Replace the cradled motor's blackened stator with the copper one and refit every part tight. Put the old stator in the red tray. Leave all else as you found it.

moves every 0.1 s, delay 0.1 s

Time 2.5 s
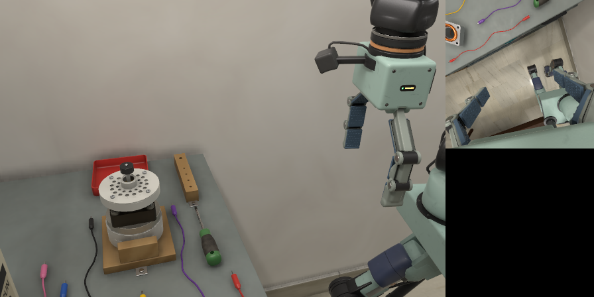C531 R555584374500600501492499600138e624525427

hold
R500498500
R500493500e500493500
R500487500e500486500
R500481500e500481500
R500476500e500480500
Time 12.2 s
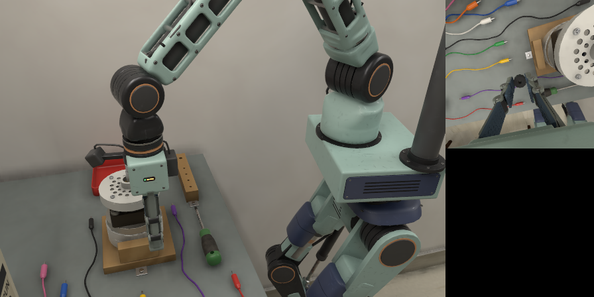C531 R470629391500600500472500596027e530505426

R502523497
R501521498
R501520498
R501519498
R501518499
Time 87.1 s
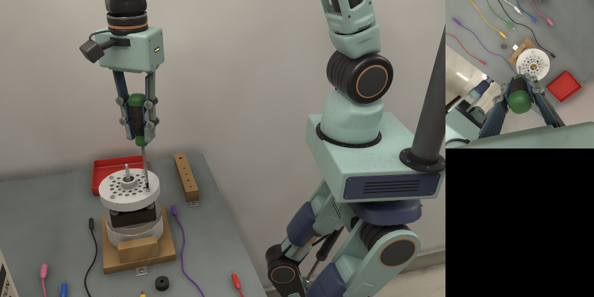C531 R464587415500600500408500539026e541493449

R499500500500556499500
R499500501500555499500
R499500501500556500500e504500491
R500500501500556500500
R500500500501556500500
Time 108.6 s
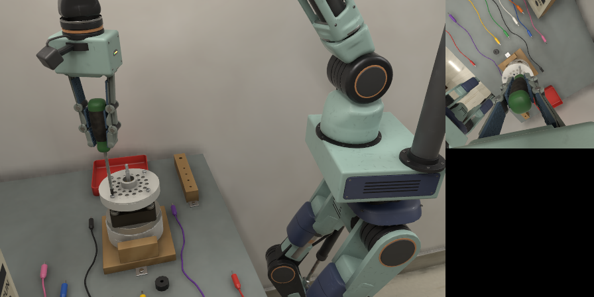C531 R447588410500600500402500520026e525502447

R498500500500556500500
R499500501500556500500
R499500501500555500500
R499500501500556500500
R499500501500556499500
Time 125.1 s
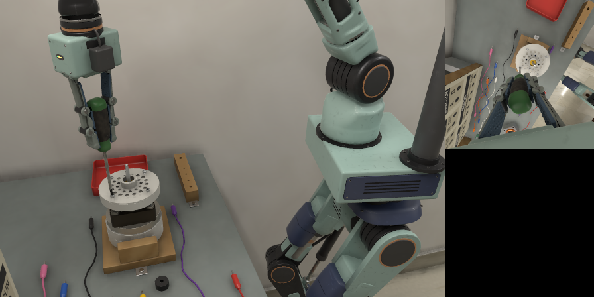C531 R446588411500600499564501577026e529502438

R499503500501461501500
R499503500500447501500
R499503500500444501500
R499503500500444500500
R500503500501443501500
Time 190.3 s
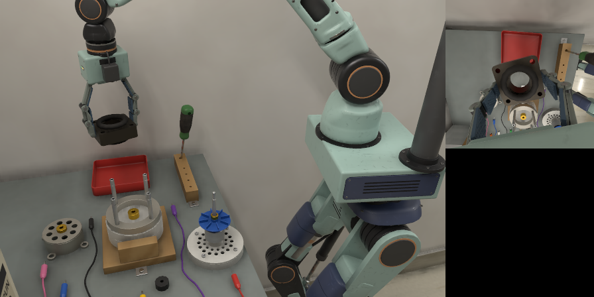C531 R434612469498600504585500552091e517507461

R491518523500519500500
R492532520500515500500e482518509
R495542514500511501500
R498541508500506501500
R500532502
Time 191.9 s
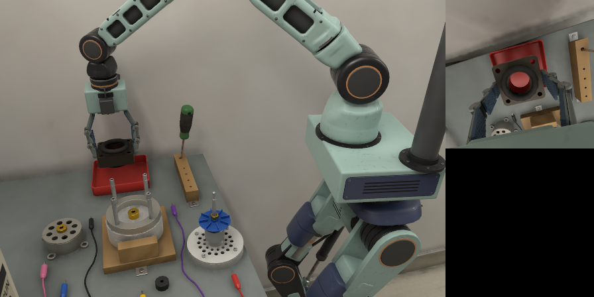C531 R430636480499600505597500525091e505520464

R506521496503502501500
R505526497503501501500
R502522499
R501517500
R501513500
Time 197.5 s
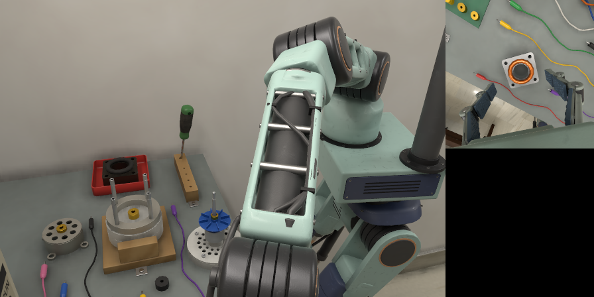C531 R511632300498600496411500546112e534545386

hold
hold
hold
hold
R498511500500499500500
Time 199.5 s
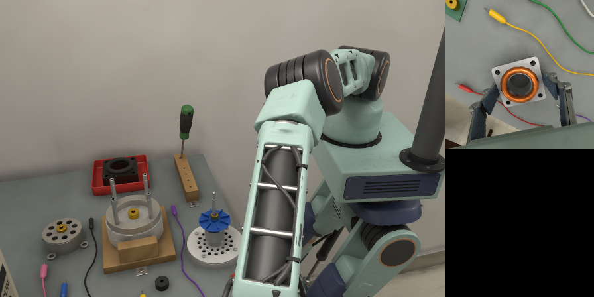C531 R509653300498600495411500545092e531555384

R500501500500500500490
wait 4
R500484500
R499467502
R494451510499502500500
R490447522499504500500
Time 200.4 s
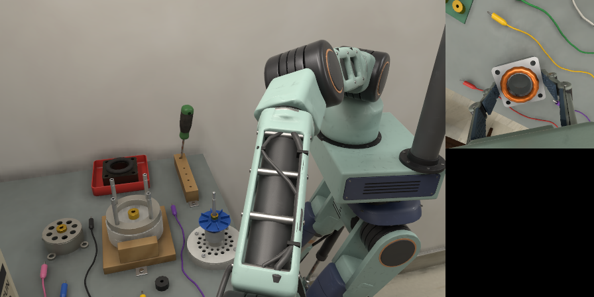C531 R509648300498600496411500545091e531551385

R484459535500507500500
R480473544500509500500
R477482550501509500500
R477482550501509500500
R477483550501510500500
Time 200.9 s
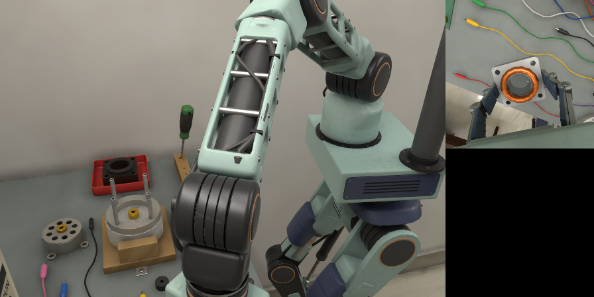C531 R499630322497600496418500558091e526528401

R478484550500510500500e494473535
R477484551500510500500
R477483551501509500500
R478483550501509500500
R478484549501510500500
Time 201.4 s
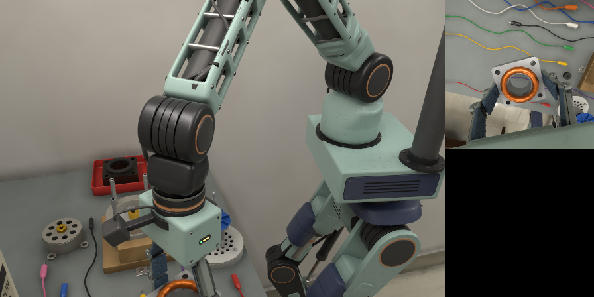C531 R487622349496600496430500572091e524513420

R477484551501510500500
R477484550500509500500
R477484550500509500500
R478483549501509500500
R478484549501510500500
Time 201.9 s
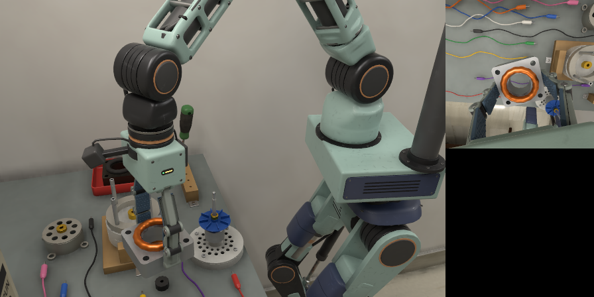C531 R474615376496600496444501583091e527504436

R477484550501510500500
R477484551500510500500
R478484550500509500500
R478484549501509500500
R477486548501509500500
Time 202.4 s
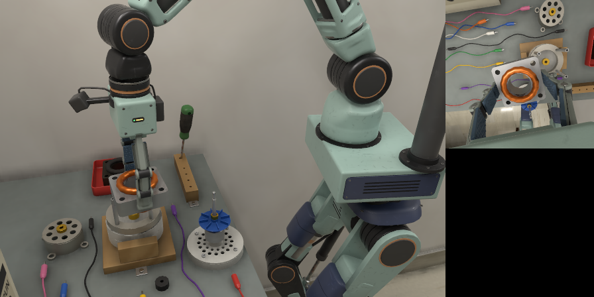C531 R463609401496600497459501591091e530499448

R480496544500509500500
R483509537500508501500
R491520521
R498524507501501500500e487508503
R501515500
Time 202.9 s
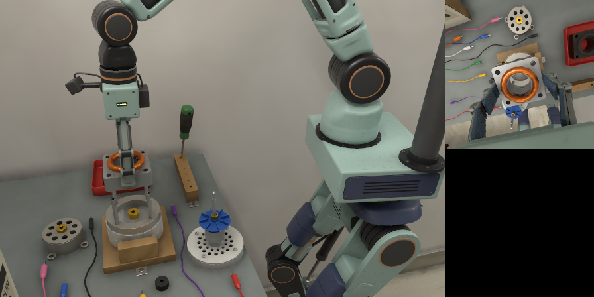C531 R453613421495600498472500596091e528500454

hold
hold
hold
R501499499
R501501499
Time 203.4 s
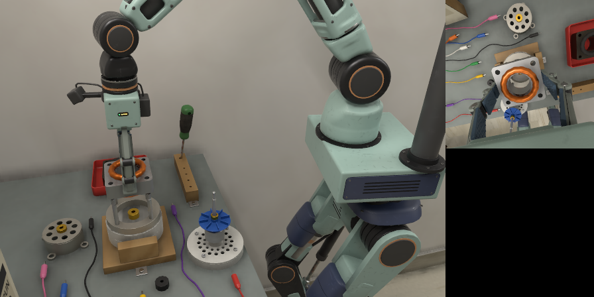C531 R453616421495600499472500596091e525501455

R501503499
R500504500
hold
hold
R500499501
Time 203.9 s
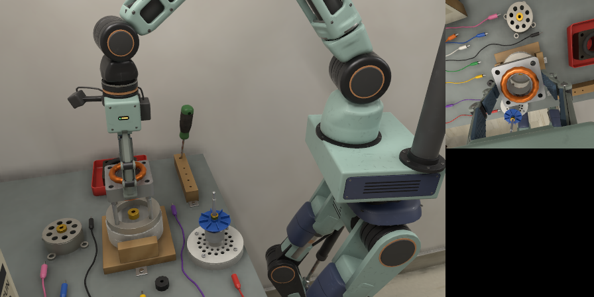C531 R453617421496600499472500596091e524502455

R500497501
R501499501
R501500501
R501499500
hold
R501497500
hold
R501499500
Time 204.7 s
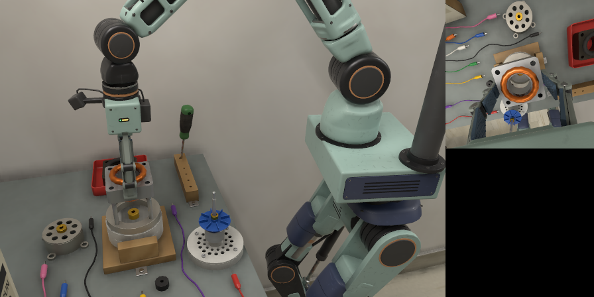C531 R453618421495600499472500596091e524502454

R501508500
R501519500
R500526500
R500526500
R500520500
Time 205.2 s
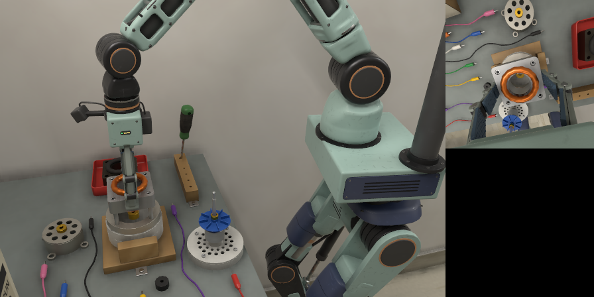C531 R453627421496600499471500596091e520505454

R501513500
R501505500
hold
hold
R500498500
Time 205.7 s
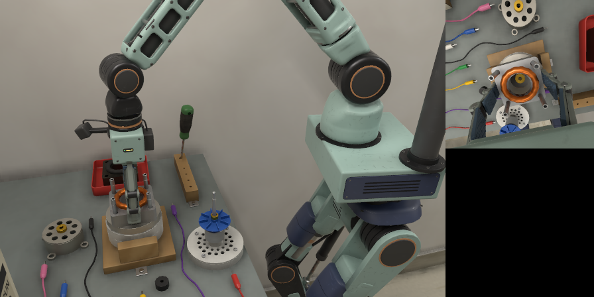C531 R453634421496600499471500596091e517508453

R500501500500500500517
hold
hold
hold
hold
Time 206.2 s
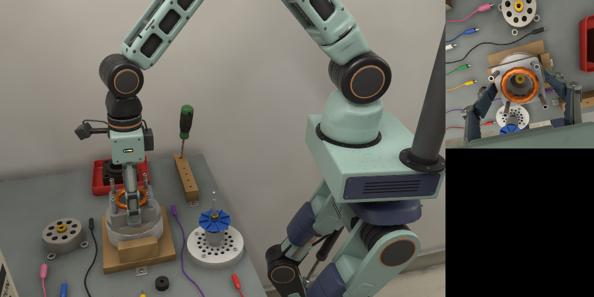C531 R453634421495600499471500596109e517508453

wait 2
R500484500
R501466500
R503453500
R508452499
R526468496500500499500
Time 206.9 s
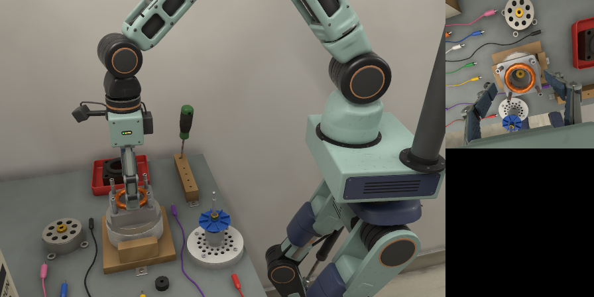C531 R454622421495600499471500596109e523503454

R545487494501500498500
R555500492501500498500
R556503492501500498500
R556504492500500497500
R554504492500500497500
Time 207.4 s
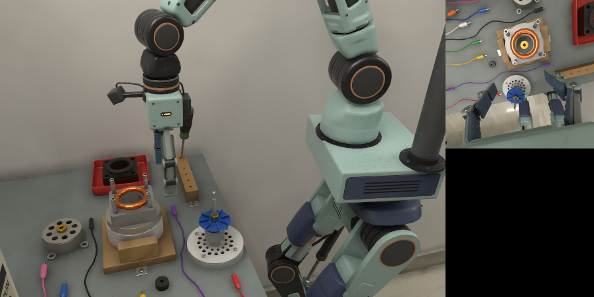C531 R476614418497600499472500596109e541493454

R546504494
R535503495501500498500
R519501498
R506501499
hold
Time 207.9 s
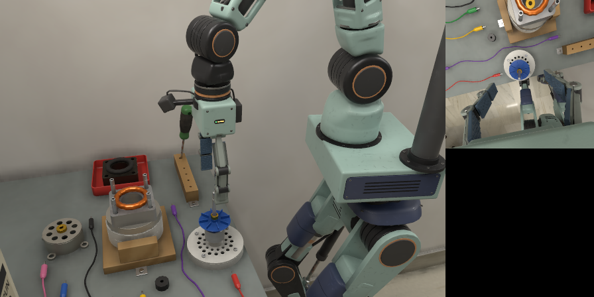C531 R498616415499600500472499596109e553489453

hold
hold
hold
R500510500500500500460
R499520500500500500460
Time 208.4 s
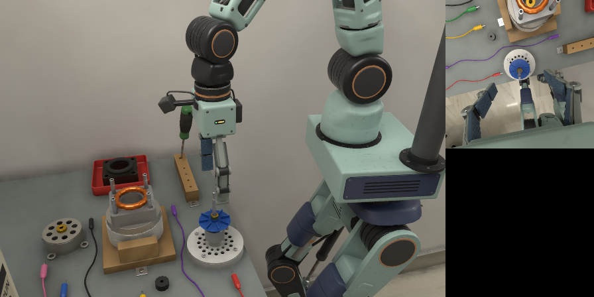C531 R498616415500600500472500596109e553489453

R499527500500500500460
R499529500500500500460
R500525500500500500460
R500519500499500500463
R500510500
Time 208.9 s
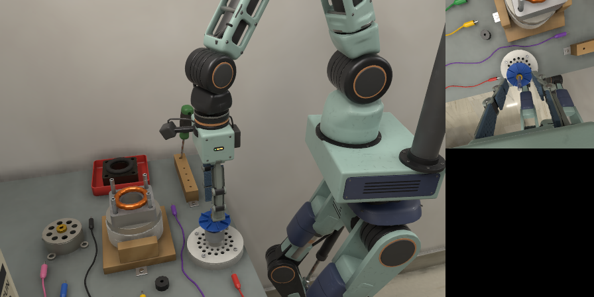C531 R497630415501600500472500596049e542493451

R500503500500500501500
hold
hold
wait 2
R499500501
hold
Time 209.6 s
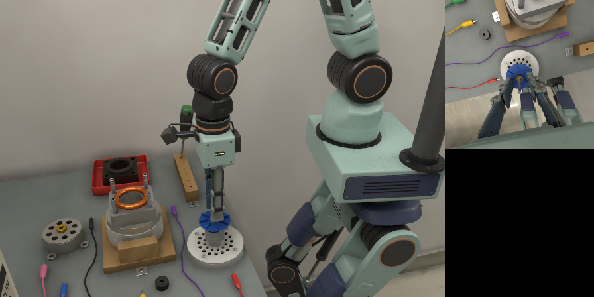C531 R498632415500600500471500596034e541493450

hold
hold
R500500500500500500466
hold
hold
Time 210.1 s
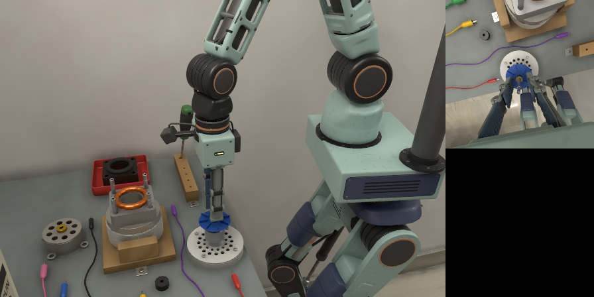C531 R497632415500600500472500596028e541493450

hold
hold
hold
hold
hold
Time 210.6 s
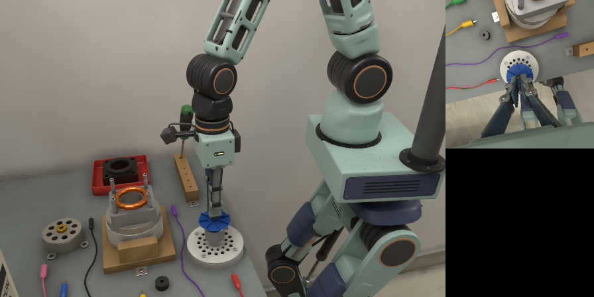C531 R497632415500600500471500596007e541493450

R500484500
R500466500
R498451500
R494446501
R485447502
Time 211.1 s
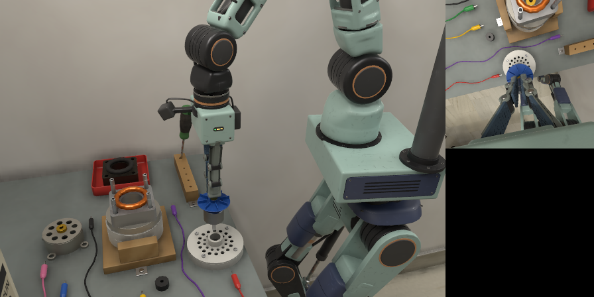C531 R497616415500600500472500596007e550490453

R476451503
R465458504
R457465506
R451474508
R448479508
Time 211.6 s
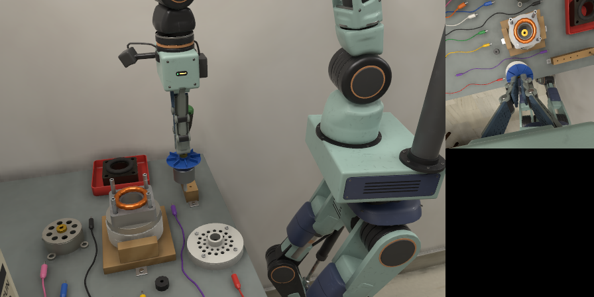C531 R480594418501600500472500596007e553489455

R447482508
R449486508e463515504
R460505506e467515504
R474525504e474513501
R487533501e483509499
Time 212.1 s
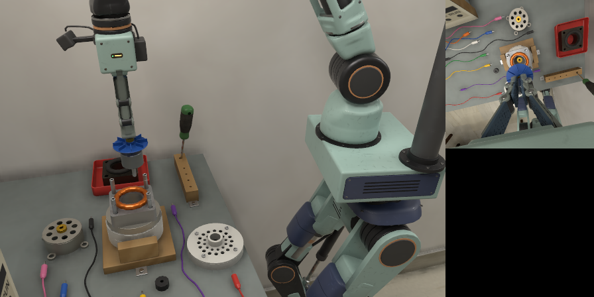C531 R455591422501600500472500596007e533496456

R496529499
R501516500
hold
R500498500
hold
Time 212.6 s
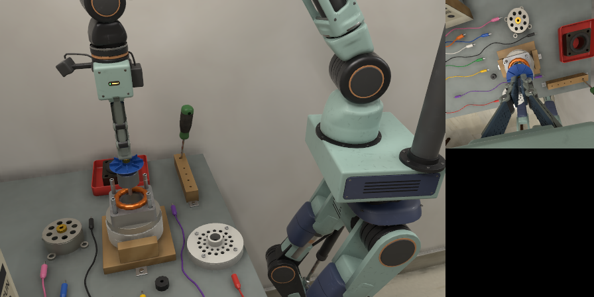C531 R453601422500600500472500596007e528499455

R500501499
R501509498
R501518498500499500500
R501520498
R501516499
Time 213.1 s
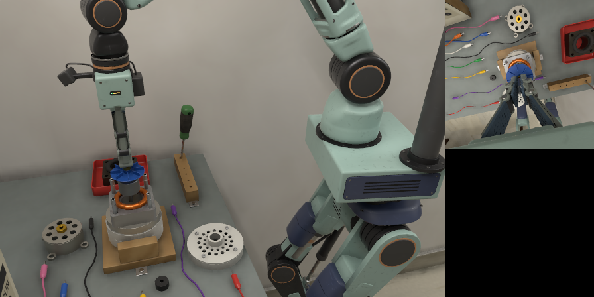C531 R453607421500600500471500596007e526500455

R501512500
R501511500
R500506500
R500501500
hold
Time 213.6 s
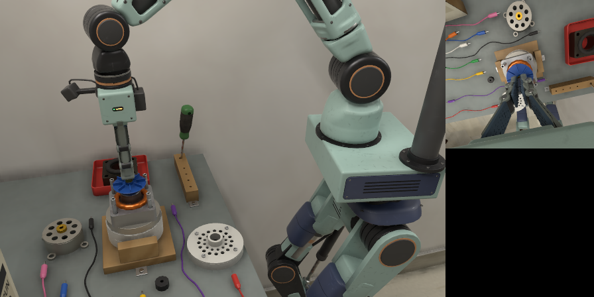C531 R453613421500600501471499596007e524502454

hold
R500506500
R500514501
R500516501
R500512501500501500500
R500506500
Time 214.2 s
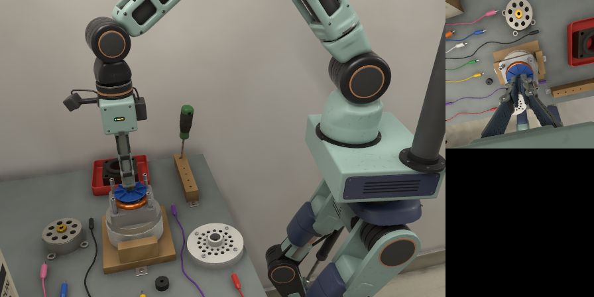C531 R453619421500600500471500596007e522503454

hold
hold
R500501500500500500527
hold
hold
hold
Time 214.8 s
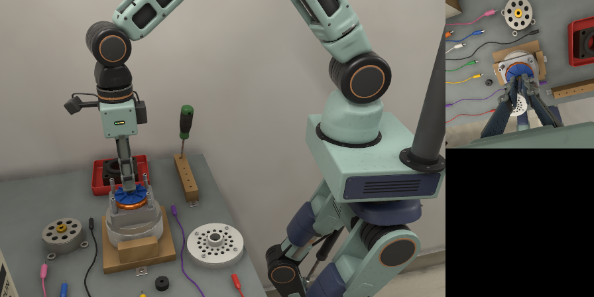C531 R453620421500600500472500596017e521504454

hold
hold
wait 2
R500485500500500500540
R500469500500500500540
R496458500500499500540
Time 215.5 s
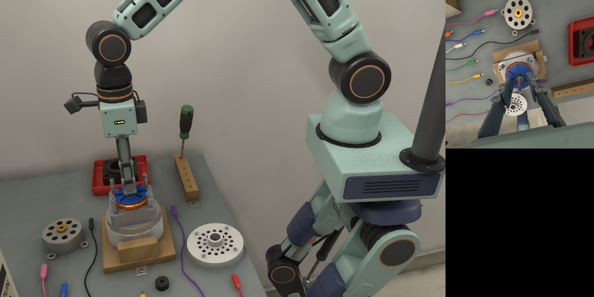C531 R453619421500600500472500596034e522503454

R490461500500498499540
R476489499500495499540
R464519498500493500531
R457536498500492500500
R457536498500492500500
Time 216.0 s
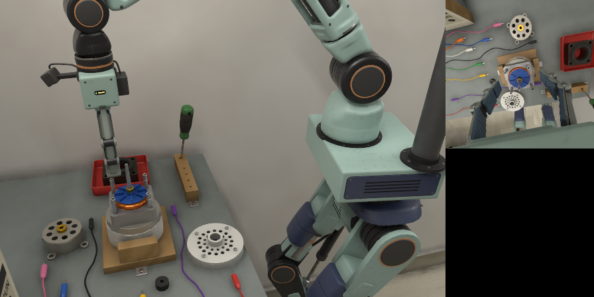C531 R444607421500600500465500594098e519506454

R459535498499493501500
R458536499499493501500
R457537499500492501500
R460537498500492501500
R472534498500495501500
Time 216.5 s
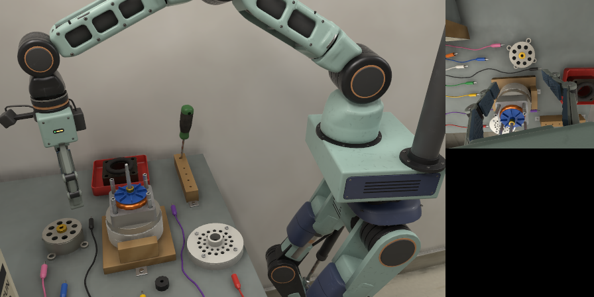C531 R421626420501600500452500588100e498530450

R484530499500497502500
R493518499
R498507500
hold
hold
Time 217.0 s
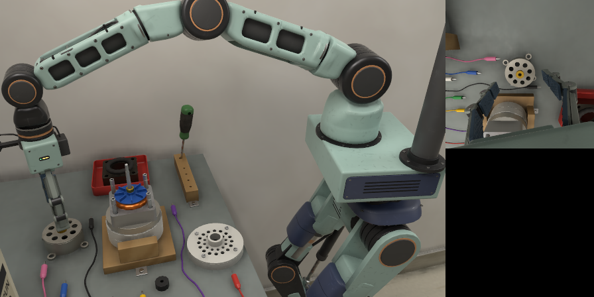C531 R413638419500600500447500585100e492543448

R500510500
R499521500
R499530500
R499531500
R500526500
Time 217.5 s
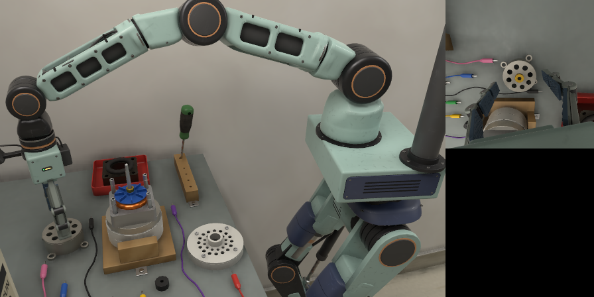C531 R412646419500600500447500585100e491547447

R500520501
R500511501
R500503500
hold
hold
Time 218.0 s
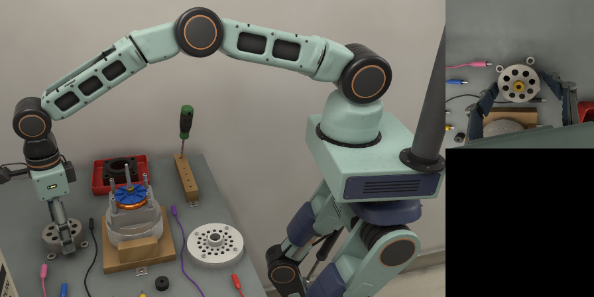C531 R413655419500600500447500585100e489551447

R500500500500500500460
R500500500500500500460
R500500500500500500460
R500500500500500500460
R500500500500500500460
R500500500500500500490
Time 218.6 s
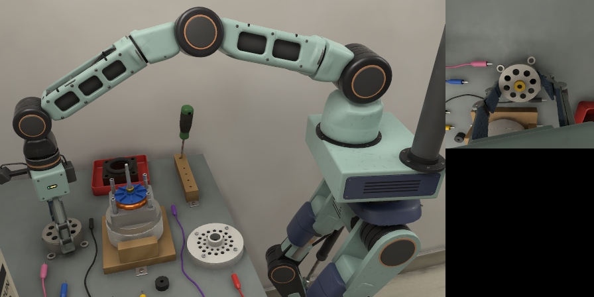C531 R413655419500600500447500585083e489551447

R500500500500500500490
R500500500500500500490
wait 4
R500486500
R500470500
R501456500
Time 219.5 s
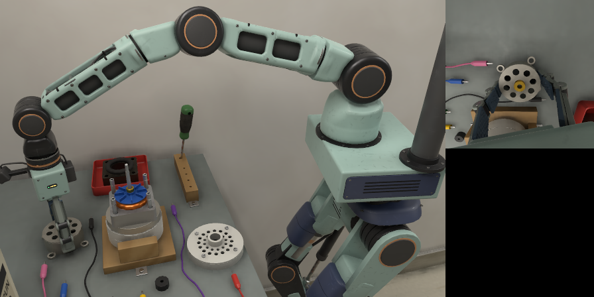C531 R413653419500600500447500585082e490550447

R503451500
R504449500500501499500
R507448501
R511450501500502499500e514473507
R516451501500503500500
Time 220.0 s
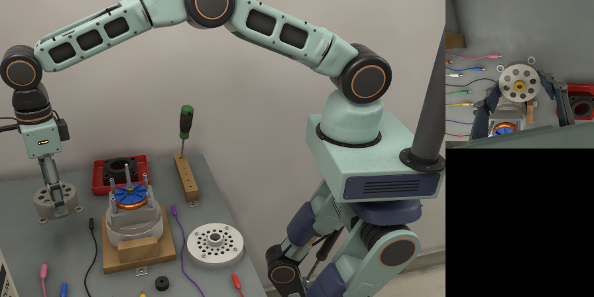C531 R414627420500600500448500586082e495536448

R522454500500504500500
R528457500500505499500
R536466501500506499500
R542472502500507499500
R547477502500508499500
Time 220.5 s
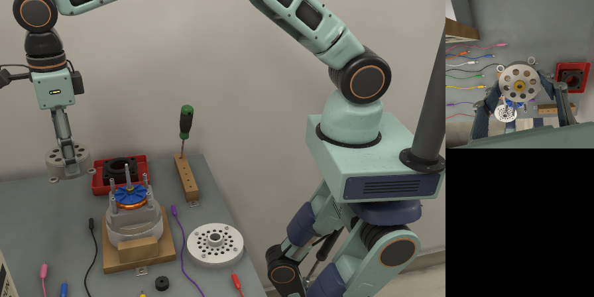C531 R427604420499600500456500590082e508516452

R548482502501509499500
R544494501501509499500
R539506501500507499500
R523525500500504499500
R507539500
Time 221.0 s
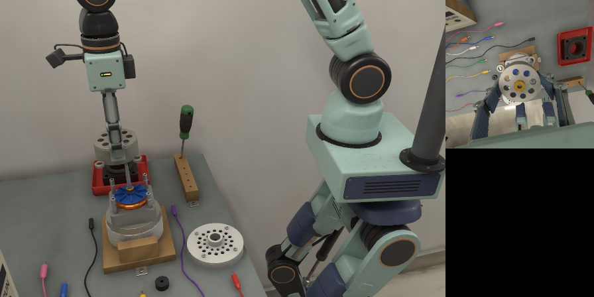C531 R451598421499600500470499595082e528499455

R500540500
R499529500
R501515500
R500505500
hold
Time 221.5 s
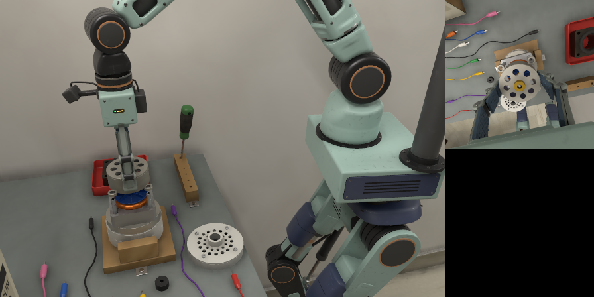C531 R453614421500600500471500596082e524502454

hold
R499500500
R499502500
R499506500
R500509500
R500507500
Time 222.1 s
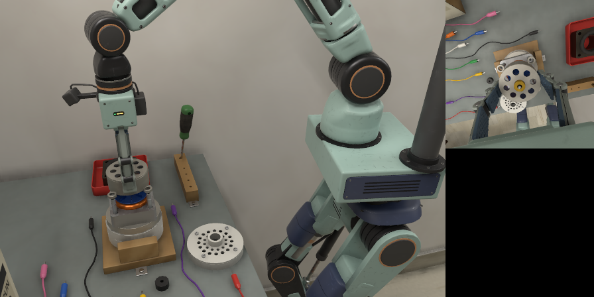C531 R453616421500600500471500596082e523503454

hold
hold
hold
R500509500
R501519500
